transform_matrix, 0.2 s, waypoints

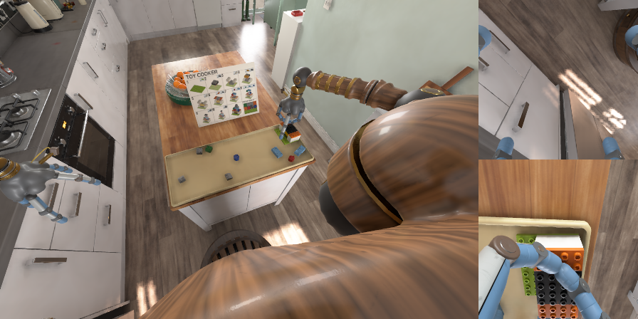R 614 -579 65, 0 0 -100, -73 -68 0, 0, tips 0 -8 163, 132 0 168, 0 8 163, -132 0 169. L 580 502 162, 0 0 -100, 0 -100 0, 195, tips 0 110 179, 110 0 179, 0 -110 179, -110 0 179. Camera 99 -29 766, 48 -22 -85, -42 -91 0
right matrix: 0.680 -0.734 0.003 0.614 -0.734 -0.680 -0.003 -0.579 0.004 0.000 -1.000 0.065; gripper: 0.000; thumb: 0.000 -0.008 0.163; index: 0.132 0.000 0.168; middle: 0.000 0.008 0.163; ring: -0.132 0.000 0.169
left matrix: 1.000 0.000 -0.003 0.580 0.000 -1.000 0.001 0.502 -0.003 -0.001 -1.000 0.162; gripper: 0.195; thumb: 0.000 0.110 0.179; index: 0.110 0.000 0.179; middle: 0.000 -0.110 0.179; ring: -0.110 0.000 0.179

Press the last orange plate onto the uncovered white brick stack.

right matrix: 0.676 -0.737 -0.009 0.614 -0.737 -0.676 0.000 -0.579 -0.006 0.007 -1.000 0.088; thumb: 0.000 -0.006 0.161; middle: 0.000 0.005 0.161; ring: -0.132 0.000 0.168
left matrix: 1.000 0.000 -0.002 0.579 0.000 -1.000 0.001 0.503 -0.002 -0.001 -1.000 0.163
